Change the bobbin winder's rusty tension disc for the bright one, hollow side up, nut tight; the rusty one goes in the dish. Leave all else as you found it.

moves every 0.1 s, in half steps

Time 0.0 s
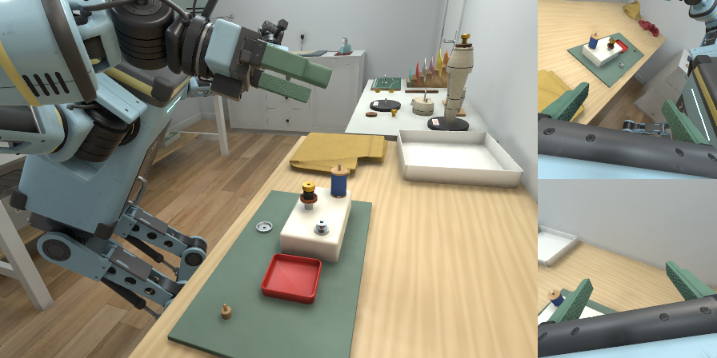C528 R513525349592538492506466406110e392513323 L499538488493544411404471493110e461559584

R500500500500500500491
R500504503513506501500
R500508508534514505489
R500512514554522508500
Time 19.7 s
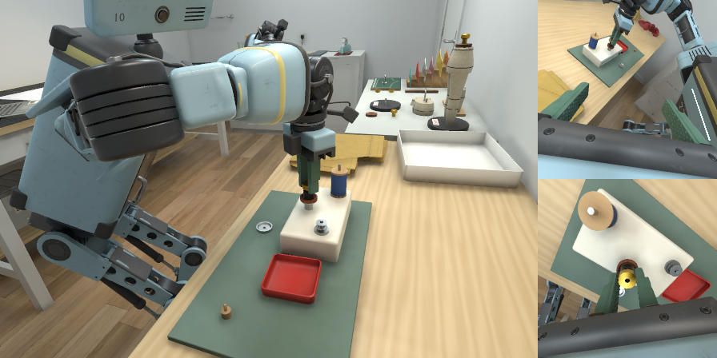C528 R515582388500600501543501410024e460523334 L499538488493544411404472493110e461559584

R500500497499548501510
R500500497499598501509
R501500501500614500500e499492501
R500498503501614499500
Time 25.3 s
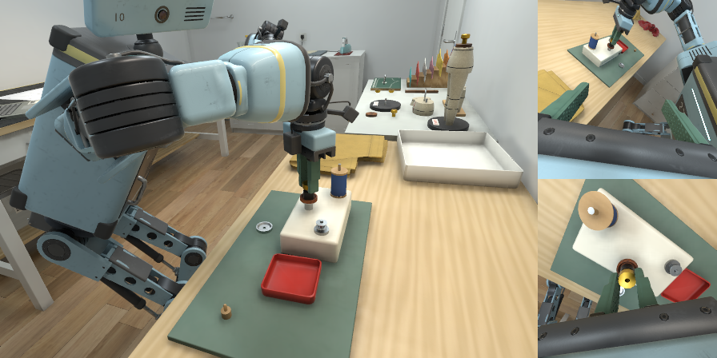C528 R515582388500600500544501410023e460523334 L499538488493544411404472493110e461559584

hold
hold
R501500499500552500510
R501500499500600500500
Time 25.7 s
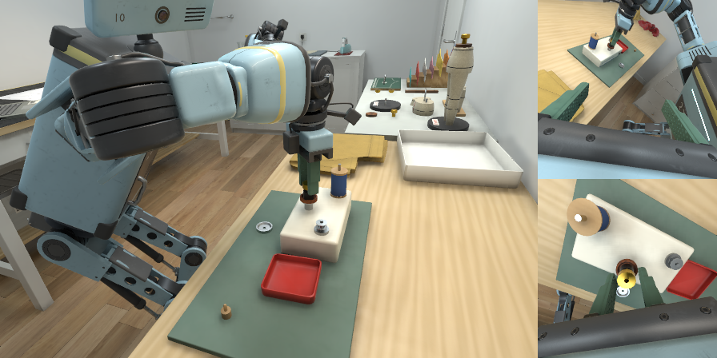C528 R515582388500600500519500402033e460523334 L499538488493544411404471493110e461559584

R500498500500618500500
R499498501500618500500e499494501
R499500501501618501500
R500500500501620501500
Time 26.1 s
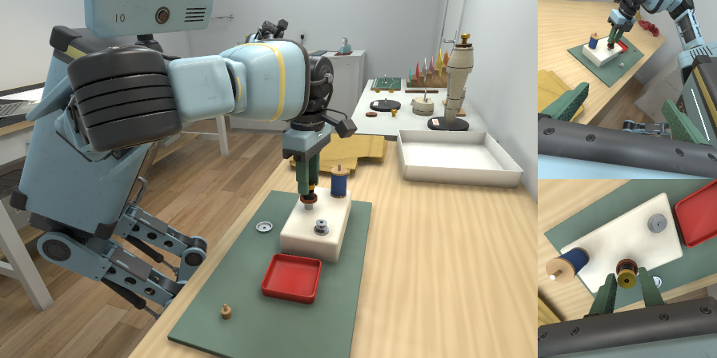C528 R515582388500600500435500424033e460521334 L499538488493544411404471493110e461559584

R500500500500618500500
R500500500500618500500
R500500500501618501500e499492501
R500500500501618501500
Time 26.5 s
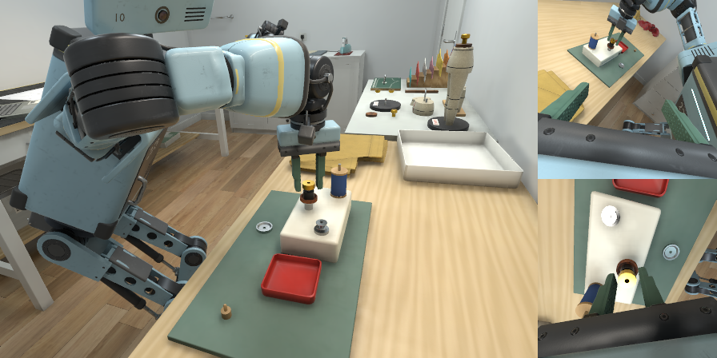C528 R515582388500600500400500503033e460518335 L499538488493544411404472493110e461559584

R500500500500618500500
R501500501500618500500
R500500500501618501500e497492503
R500500500503618500500
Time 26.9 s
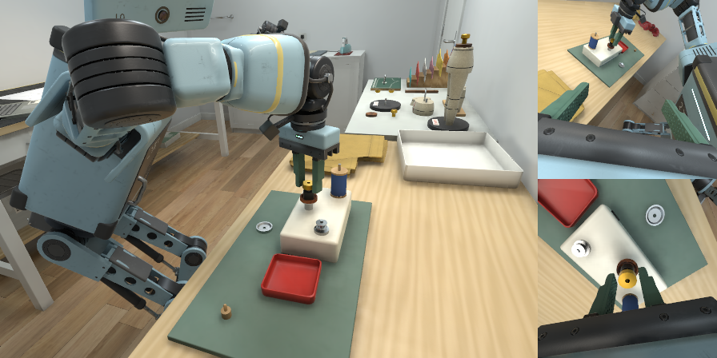C528 R515582388500600500440499580033e459515336 L499538488493544411404471493110e461559584

R500500500500618500500
R500498500500618500500
R500500500501618501500e497486506
R500500500501618501500
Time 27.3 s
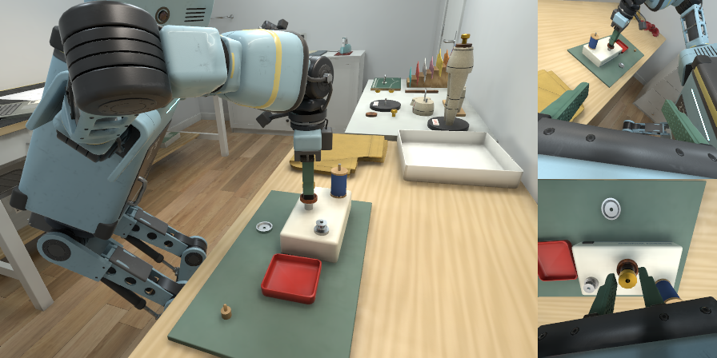C528 R515582388500600500524500597033e459512338 L499538488493544411404471493110e461559584

R500500500500618500500
R500500500500618500500
R500500500501618501500e497482509
R500500500503602500483
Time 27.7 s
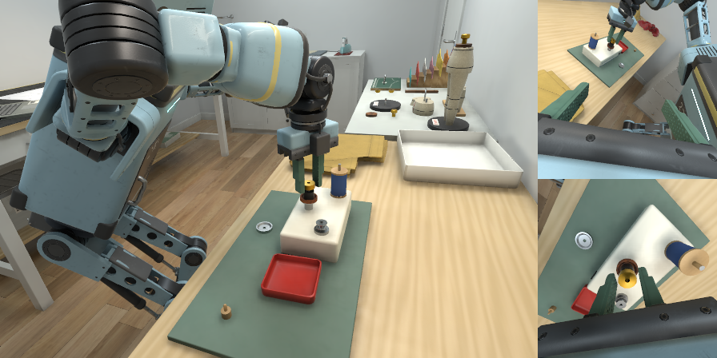C528 R515582388500600500590500543033e458507340 L499538488493544411404472493110e461559584

R500500500500518500500
R500500500499430499500
R500500500499390499500
R500500500500382500500
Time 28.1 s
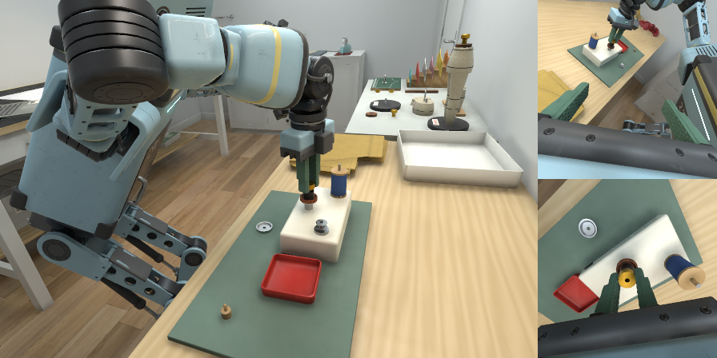C528 R515582388500600500560500580023e458508339 L499538488493544411404471493110e461559584

R500500500500382500500e504526487
R500500500499382499500
R499500499499382499500
R499500499499382499500
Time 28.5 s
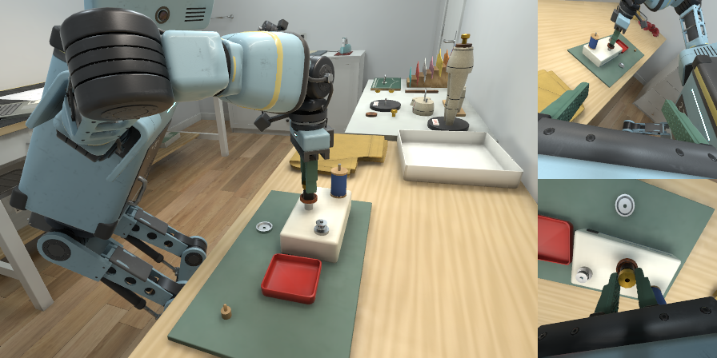C528 R515582388500600501474499597023e459513337 L499538488493544411404471493110e461559584

R499500499499382499500
R499500499499382499500e503516494
R499500499499382499500
R499500499499382499500
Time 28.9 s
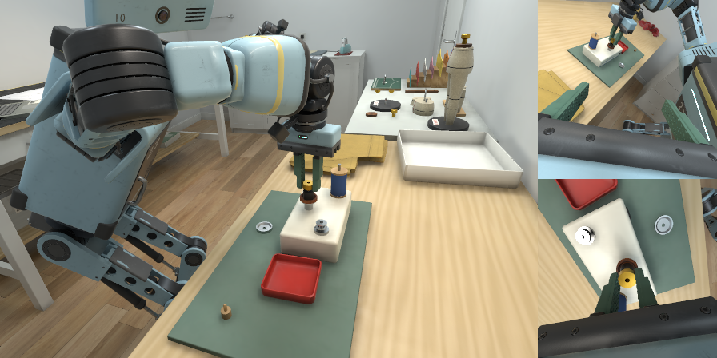C528 R515582388499600501408499540023e459516336 L499538488493544411404471493110e461559584

R500500497497382497500e503516494
R500500497497382497500
R500502497499382499500
R499500499499382499500
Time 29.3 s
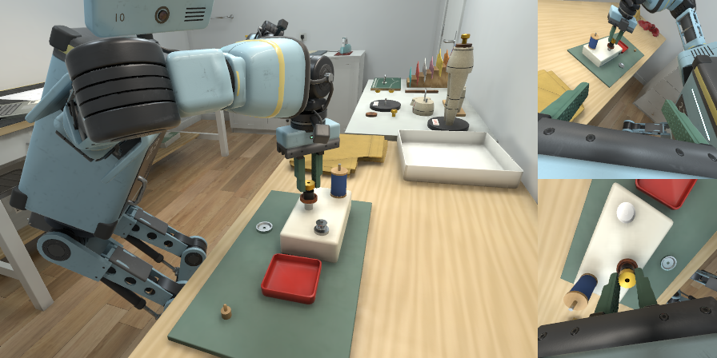C528 R515582388500600500411500454023e460519335 L499538488493544411404472493110e461559584

R501500499499382499500e500514494
R501498499499382499500
R501496499499382499500
R501494499499382499500
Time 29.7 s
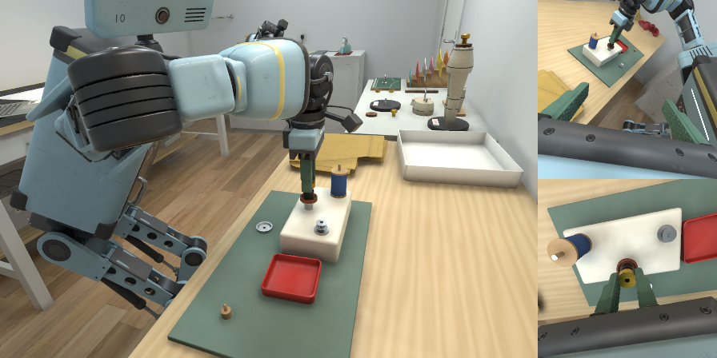C528 R515581388500600500481500402023e460521334 L499538488493544411404471493110e461559584

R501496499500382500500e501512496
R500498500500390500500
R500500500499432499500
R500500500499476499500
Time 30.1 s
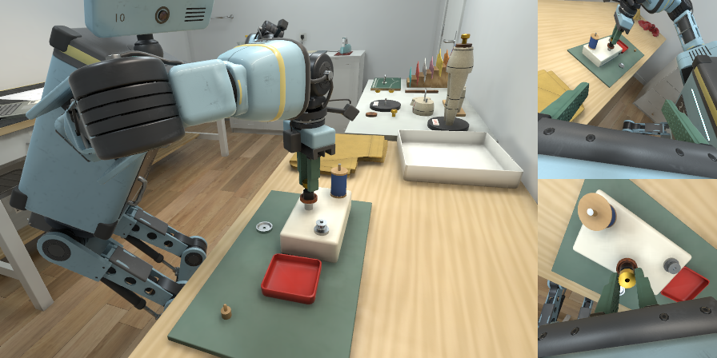C528 R515581388500600500543500409023e460523334 L499538488493544411404471493110e461559584

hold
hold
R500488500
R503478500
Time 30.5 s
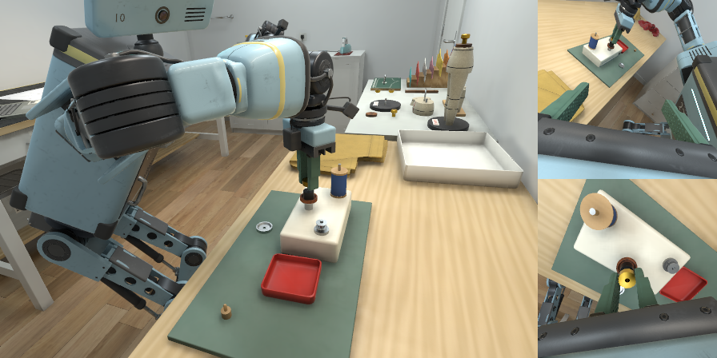C528 R515579388500600500543500410023e460522334 L499538488493544411404471493110e461559584

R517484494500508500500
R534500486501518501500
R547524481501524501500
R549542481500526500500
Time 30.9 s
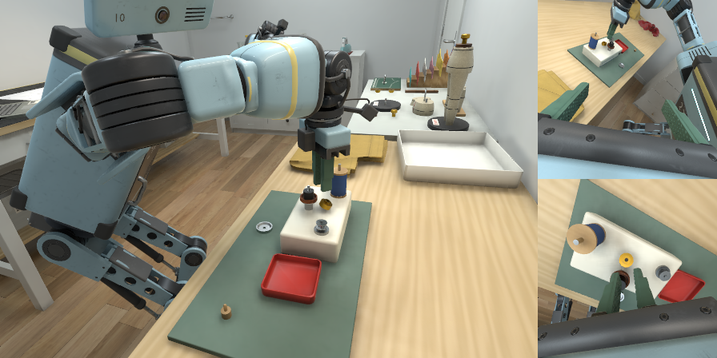C528 R523581385499600500530501405016e463522336 L499538488493544411404471493110e461559584

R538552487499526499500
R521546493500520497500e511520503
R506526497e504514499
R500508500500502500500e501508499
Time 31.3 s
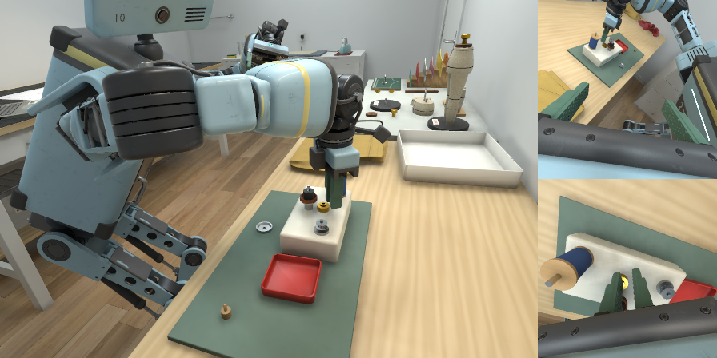C528 R527589383500600500519500402016e466525337 L499538488493544411404472493110e461559584

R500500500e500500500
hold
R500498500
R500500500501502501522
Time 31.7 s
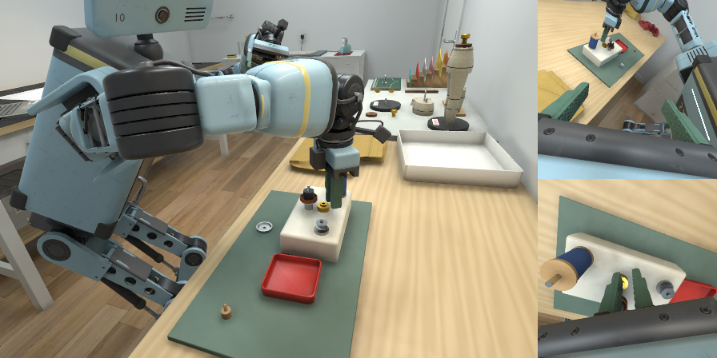C528 R527589383500600500518500402016e466525337 L499538488493544411404471493110e461559584

R499498501501508510500
R497496503504514521500
R499496504507522530500
R496496504506528537500
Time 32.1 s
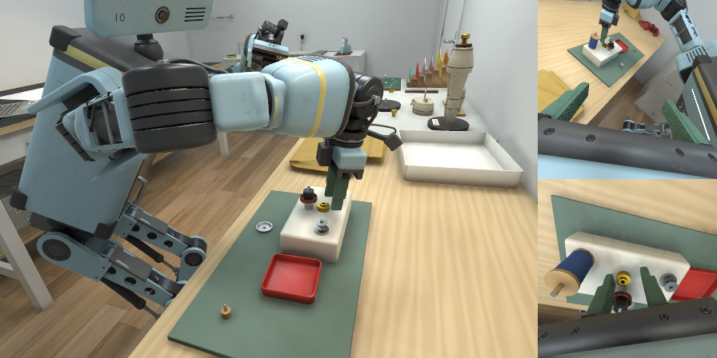C528 R526588384483598505504506400038e469525341 L499538488493544411404471493110e461559584

R496496504505530541500
R496498504503530545500
R496500504502528544500
R496500504499526541500
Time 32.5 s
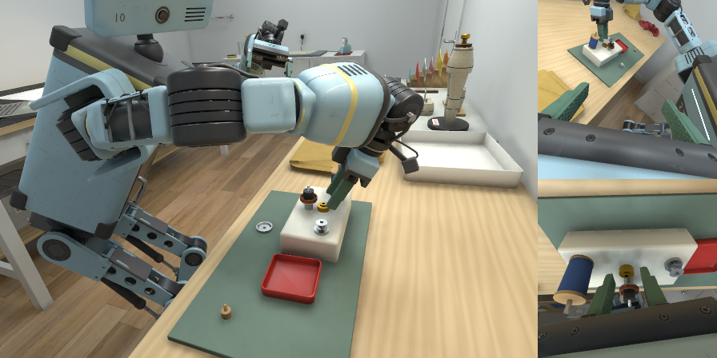C528 R525588385454588515480506402038e478528350 L499538488493544411404471493110e461559584

R496502504497520537500
R499502504497514528500
R500500503499508516500
R499500501
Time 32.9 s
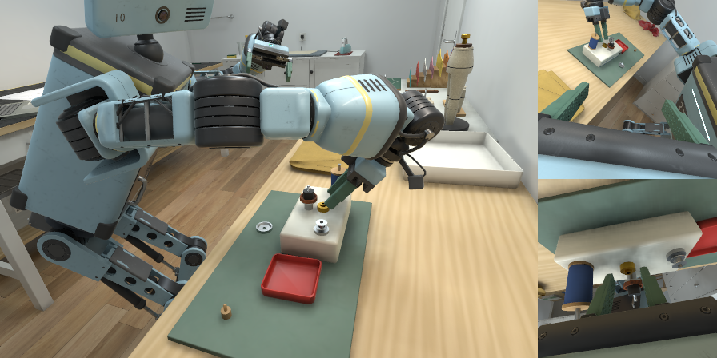C528 R525587386441578519470500405038e484533357 L499538488493544411404471493110e461559584

hold
hold
R493508501
R486516503
